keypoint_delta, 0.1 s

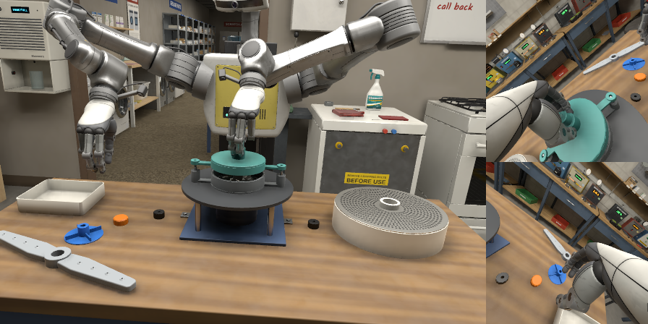R -323 282 823, 0 100 0, -6 0 -100, 43, tips 14 21 134, 26 81 136, 7 80 135, -11 44 72. L -1 237 832, 0 100 0, 18 0 98, 23, tips 15 -29 134, 25 -69 135, 7 -68 135, -11 -44 65. Base. Camera 1245, 1 31 95, 100 -4 0

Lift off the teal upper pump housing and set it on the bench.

R500500500499500496500500505t500500500i500500500m500501500r500500500 L499489500498500486503500515t504464486i497518493m499518492r500499498 B500500500
